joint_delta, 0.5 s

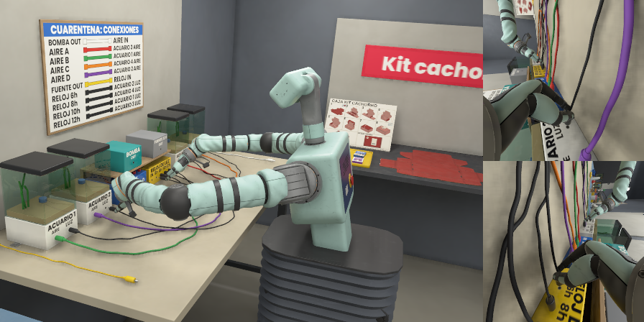R joints 71 56 -54 75 114 -45 -77, 699 -193 852, 67 3 -74, -4 100 0, 0, tips 13 31 104, 14 47 105, 6 37 56. L joints 80 57 -70 76 123 -36 -81, 696 167 853, 66 -5 -75, 7 100 0, 0, tips 13 -31 105, 14 -46 106, 6 -37 56. Torso joints 164. Base. Camera -127 1368 1501, 30 -91 -30, -94 -33 7

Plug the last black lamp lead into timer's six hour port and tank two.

R509475507453512486479500t500504499i500497499m500500500 L499475515456516479478500t500494499i501506498m500500499 B500500500
